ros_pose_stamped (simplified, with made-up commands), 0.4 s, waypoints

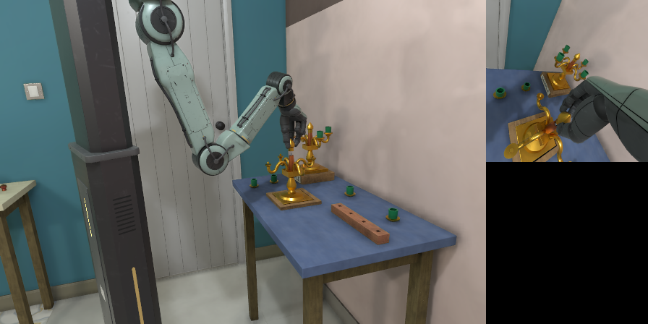R 560 -21 237, 1 2 -100, 95 30 2, 22, tips 20 32 149, 31 73 151, 7 73 150, -13 52 67. Base. Camera -294 -857 470, 58 78 -25, 80 -60 -5
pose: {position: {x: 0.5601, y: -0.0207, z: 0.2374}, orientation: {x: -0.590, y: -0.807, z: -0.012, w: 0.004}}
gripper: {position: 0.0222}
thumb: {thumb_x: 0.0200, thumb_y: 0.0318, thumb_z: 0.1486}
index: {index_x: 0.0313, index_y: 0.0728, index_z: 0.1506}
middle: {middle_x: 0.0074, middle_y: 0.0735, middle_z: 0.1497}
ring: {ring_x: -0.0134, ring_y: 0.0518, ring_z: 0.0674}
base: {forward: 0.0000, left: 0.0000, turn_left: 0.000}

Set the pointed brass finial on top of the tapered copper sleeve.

pose: {position: {x: 0.5617, y: -0.0219, z: 0.2294}, orientation: {x: -0.589, y: -0.808, z: -0.014, w: 0.004}}
gripper: {position: 0.0082}
thumb: {thumb_x: 0.0232, thumb_y: 0.0528, thumb_z: 0.1426}
index: {index_x: 0.0283, index_y: 0.0598, index_z: 0.1456}
middle: {middle_x: 0.0073, middle_y: 0.0653, middle_z: 0.1467}
ring: {ring_x: -0.0134, ring_y: 0.0519, ring_z: 0.0674}
